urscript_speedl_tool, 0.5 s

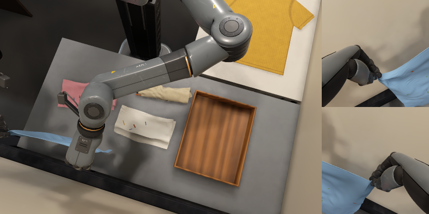R -460 699 70, 12 97 -22, -30 -18 -94, 0, tips 16 44 123, 24 51 125, 6 48 125, -13 48 121. L -231 704 3, -18 97 -13, 29 18 94, 0, tips 11 -46 121, 23 -41 121, 6 -54 127, -13 -48 121. Base. Camera 1165, 0 98 20, 100 0 0

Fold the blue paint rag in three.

speedl(in_tool([-0.035, 0.012, 0.006, 0.00, 0.00, 0.00]), a=5) # right
rq_move(254) # right
set_thumb([0.000, 0.000, 0.000]) # right
set_index([0.000, 0.000, 0.000]) # right
set_middle([0.000, 0.000, 0.000]) # right
set_ring([0.000, 0.000, 0.000]) # right
speedl(in_tool([0.028, -0.011, 0.021, 0.00, 0.00, 0.00]), a=5) # left
rq_move(255) # left
set_thumb([0.000, 0.000, 0.000]) # left
set_index([0.000, 0.000, 0.000]) # left
set_middle([0.000, 0.000, 0.000]) # left
set_ring([0.000, 0.000, 0.000]) # left
set_base([0.000, 0.000, 0.000])
